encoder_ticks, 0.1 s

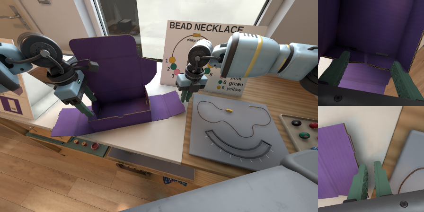R joints 129 43 -101 96 -82 80 -129, 547 -216 848, -1 9 -100, 0 -100 -9, 13. L joints 134 38 -99 94 -75 82 -35, 545 171 902, -2 -13 -99, -100 -1 2, 70. Torso joints 330. Base. Head -13 49. Camera 213 -18 1228, 64 -14 -76, -22 -98 0
3516,2534,902,3135,1116,2959,584,13,3576,2481,918,3122,1191,2985,1654,70,330,0,0,2048,1904,2608

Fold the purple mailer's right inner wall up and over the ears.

3506,2533,888,3135,1103,2941,579,13,3566,2478,912,3115,1195,2985,1650,69,331,0,0,2048,1904,2608
